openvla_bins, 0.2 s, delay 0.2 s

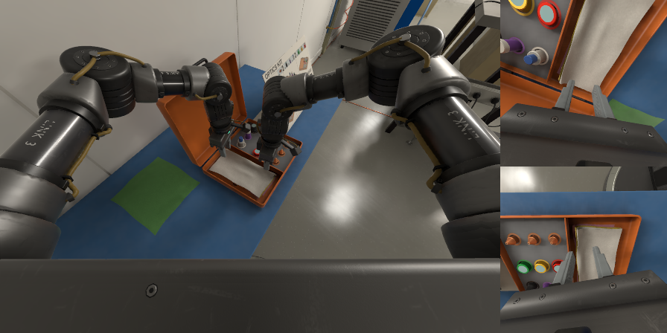R 68 -15 697, 0 54 84, -34 79 -50, 34. L -96 -65 729, 0 54 84, -35 79 -50, 34. Base. Head 0 57. Camera 694, 0 -54 -84

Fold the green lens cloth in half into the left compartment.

128 129 125 128 117 111 79 125 142 118 128 117 111 79 128 128 128 128 128
